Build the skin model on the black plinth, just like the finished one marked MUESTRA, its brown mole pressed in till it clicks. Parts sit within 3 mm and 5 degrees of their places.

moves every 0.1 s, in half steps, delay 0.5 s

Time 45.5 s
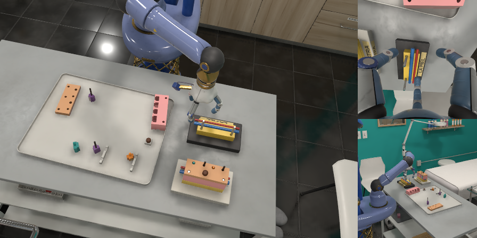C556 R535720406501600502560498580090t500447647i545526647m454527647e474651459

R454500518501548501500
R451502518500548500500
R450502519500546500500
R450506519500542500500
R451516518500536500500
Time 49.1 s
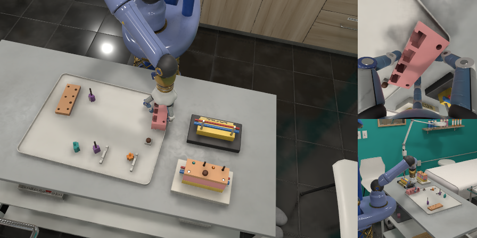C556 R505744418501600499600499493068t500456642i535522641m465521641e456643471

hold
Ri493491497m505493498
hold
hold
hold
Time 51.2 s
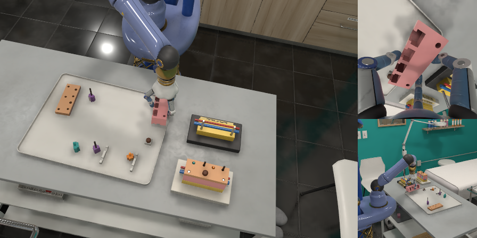C556 R506733417501600498599498487060t500455644i528520640m472520641e457638475

R575480463500574500500
R578490463500574500500
R578496461500576500500
R578498461497574500500
R581500461497568500500i495493498m504492499
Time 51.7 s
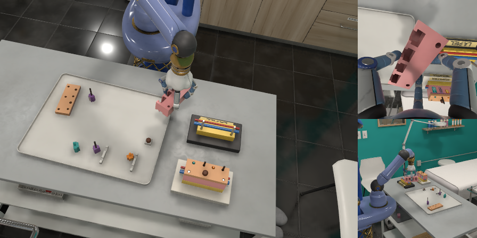C556 R518714411500600499575499434060t500455644i528520640m472521641e470632475

R579502462497560500500
R575504463497544500500
R562506467497528500500
R540516479
R517522489497504500500m505493497
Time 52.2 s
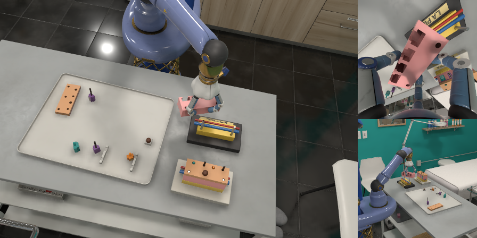C556 R538712401500600499516499401060t500455644i528520640m472521641e490639466

R504514496
hold
R500500500
hold
R499498501
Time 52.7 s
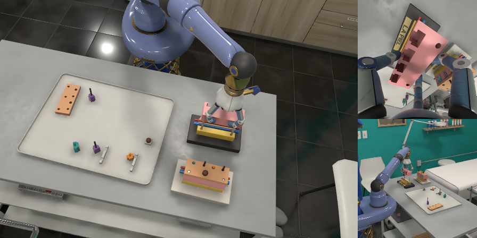C556 R555714393499600499481499402060t500455644i528520640m472520641e510653460

R498500504
R495502507
R494504508499500499500e477488499
R494504508497500497500e474484502
R495504510497500497500
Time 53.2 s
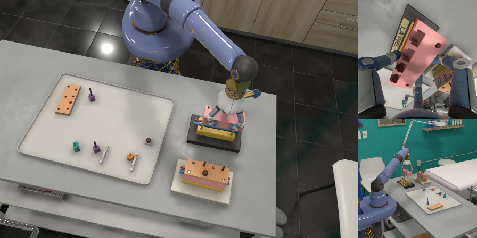C556 R556716392499600498481498402060t500455644i528520640m472520641e510654460

R497502511497500497500
R497504508
R495504507499500499500
R497506506
R500506503
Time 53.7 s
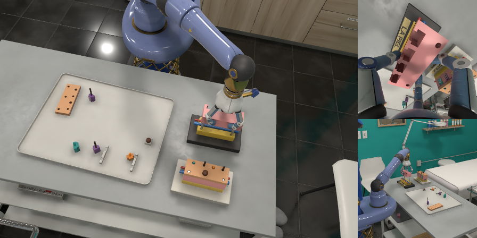C556 R555717393500600497481497402060t500455644i528520640m472520641e506651460

R500508500
R500510500
R499510501
R499510501
R499510499
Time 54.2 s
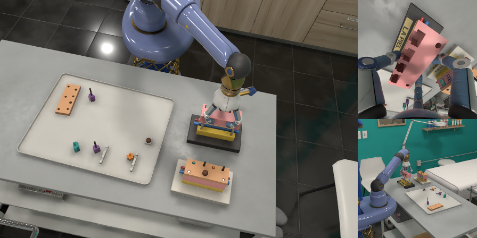C556 R554719395501600495481495402060t500455644i528520640m472520641e503648462

R499510499
R500508500
R499508501
R499510501
R499510501
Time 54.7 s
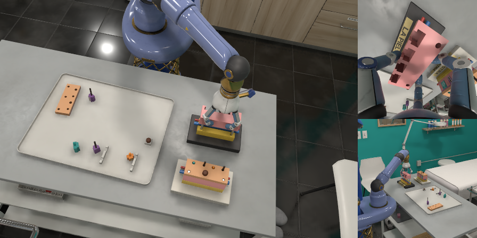C556 R554722395501600495481495402060t500455644i528520640m472520641e503649461

R500508500
R500508500
R500510500
R499510501
R499508501
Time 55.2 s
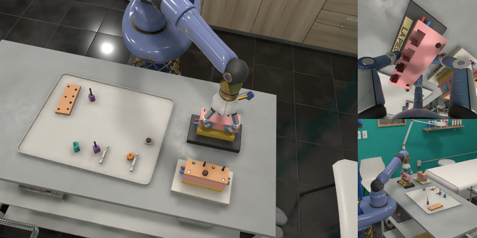C556 R554725395501600495481495402060t500455644i528520640m472520640e503650461

R499508499
R499510499
R499510501
R499510501
R500510500
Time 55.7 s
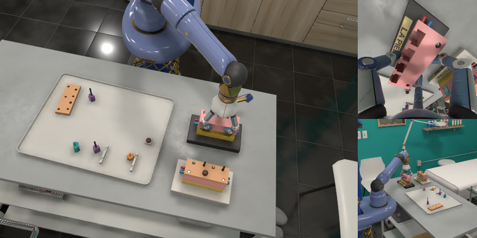C556 R554728395501600495481495402060t500455644i528520640m472520640e503650460

R500510500
R499508501
hold
R500498500
hold
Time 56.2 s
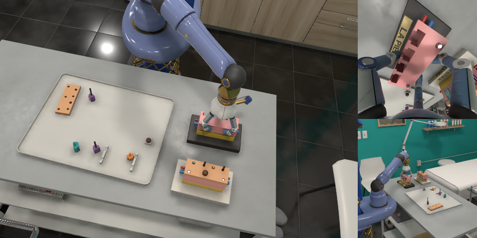C556 R554731395501600495481495402060t500455644i528520640m472520640e503651460

hold
hold
hold
hold
R499500499t500513497i496494498m504494498
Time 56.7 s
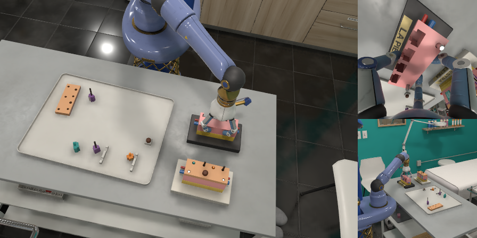C556 R554732395501600495481496402060t500455644i528520640m472520640e503652459

Rt500510499i498496501m502495501
Rt500498504i508501506m492501506
Rt500479506i526512509m473512509
Rt500470504i538518506m461519506
Rt500469499i535518500m468516501
hold
Rt500491497m491505497
Rt500498499
Rt500499500
Rt500499500
Rm499500500
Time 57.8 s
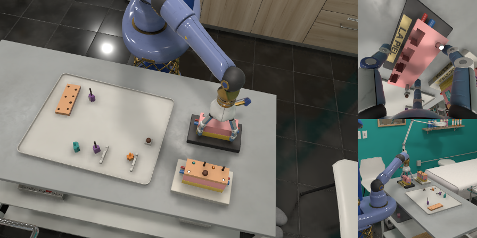C556 R554732395501600495481496402128t500427649i561536649m438536649e503652459

R499494501t500508500i495497500m505497500
R499482501t500513500i490494500m510494500
R499468501i489494500m510494500
R500458503t500509500i490494500m510494500
R499446501t500506500i490494500m510494500
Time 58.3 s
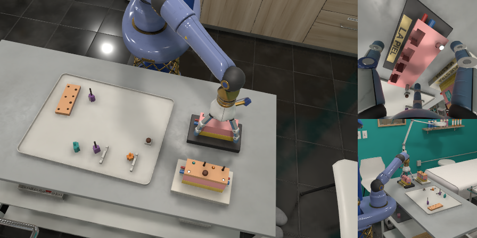C556 R554732395501600495481495402142t500418647i570541646m430541646e503652459

R496434501497502500500t500505500i490494500m510494500
R485434495490502501500t500505500i490494500m510494500
R465444486476504503500t500506500i490494500m510494500
R450462475463508504500t500508500i490494500m510494500
R447476473456512505500t500508500i490494500m510494500
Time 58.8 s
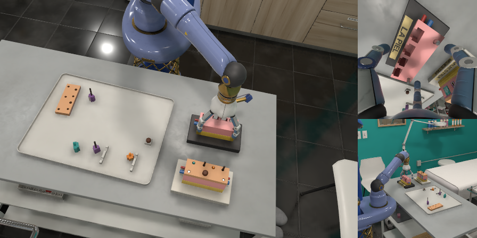C556 R554726395502600495481495402121t500431647i559534647m440535647e503650461

R449488474453514508500t500509500i490494500m510494500
R450494475452516507500t500509500i490494500m510494500e495450551
R450498475452516507500t500509500i489494500m511494500
R451502474453518505500t500510500i489494500m511494500
R451504474453518505500t500512500i489494500m511494500
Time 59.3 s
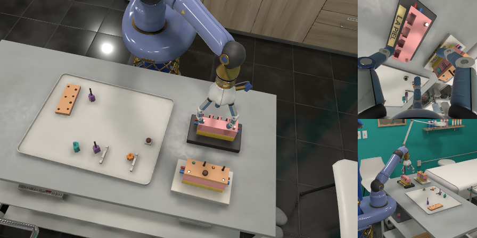C556 R547712392499598479478479405092t500441647i544525647m455526647e498637468

R447504475453520505500t500512500i489494500m511494500
R440502474459522503500t500513500i490494500m510494500
R435502471472522499500t500513500i495497500m505497500
R426500470483524494500t500513500i496498500m504497500
R422500474490524493500t500502499i497498499m504498499
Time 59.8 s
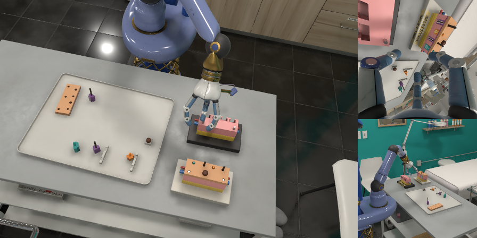C556 R534710384487580441468441426060t500455647i529517647m470517647e499626481

R423500479495524491500t500504498i492496497m508495497
R420500481498524489500t500505500i499500500m501500500
R423500484508524485500t500505499i498499499m503499499
R424498486521522481500t500506499i496497498m505497498
R432500489532520476500t500501500i503501501m498501501e432512476
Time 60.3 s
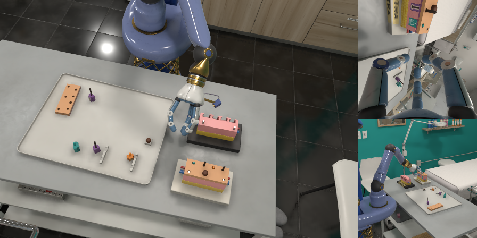C556 R517710377473560425456423454029t500474647i518510647m482511647e504625483

R438506489536518472500
R445514491538518470500
R451522491539516472500
R456532491541516473500
R461542493541514473500
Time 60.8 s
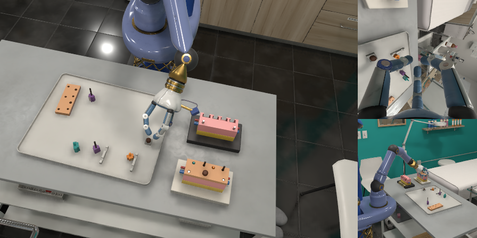C556 R496710373466567434438431462017t500481646i513508645m487508645e496626480

R469550493539512472500
R478554493538510473500
R483556494532508479500
R492554497523504487500
R496546501513502493500
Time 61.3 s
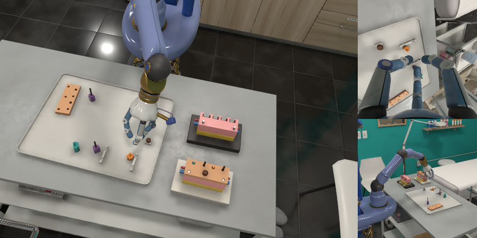C556 R482715371478592466418464456022t500481646i517509647m484509647e479636469

R499534501
R500522500
hold
hold
hold
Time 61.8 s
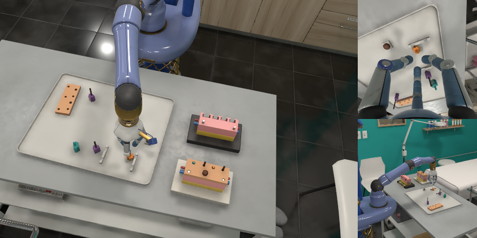C556 R477730371497600497410496457022t500481646i517509647m484509647e475662454

R501506499500502500500t500501501i499500500m501499500
R500514497500504500500t500503499i495497498m505497498
R500520497500506500500t500502500i498499500m502499500
R500522500497508500500t500502499i498499499m503499499
R500520500t500504499i495497498m505497498
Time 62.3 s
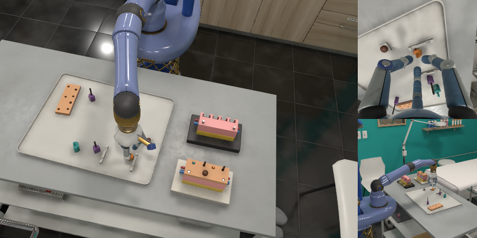C556 R477735371498600499410498457022t500481646i517509647m484509647e475666453

R500516500500502500500t500499500i499500500m501500500
R501516499t500502499i496498498m504498498
R500510500t500499501i502501502m497502502
R499504501
hold
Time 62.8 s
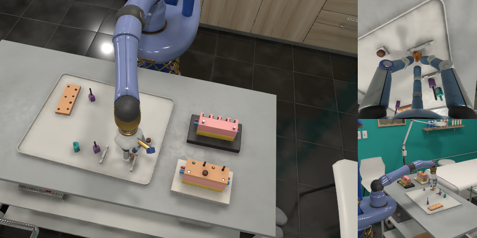C556 R477739371498600498408497461016t500483646i514508646m487508646e475667453

hold
Rt500502500i498499500m503498500
Rt500505500i495497500m505497500
hold
Rt500505500i495497500m505497500
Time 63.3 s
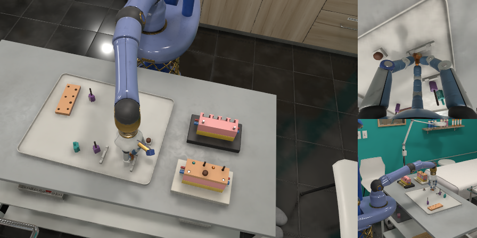C556 R477742371498600499408498462014t500484646i513507646m488508647e475668452

Rt500505500i495497499m505497499
Rt500501500i498499499m502499499
Rt500504497i494497496m505497496
R500500500t500507496i490494494m509494494
Rt500507496
Ri491495495
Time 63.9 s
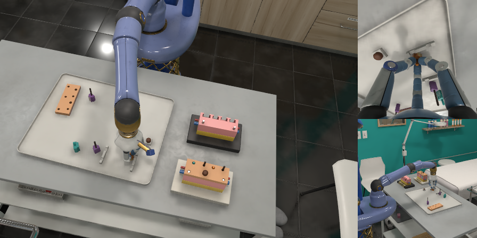C556 R477742371498600499408498462006t500488647i509505648m492505647e475668452

Rt500504498i494496497m505497497
hold
hold
R500482500
R503460500
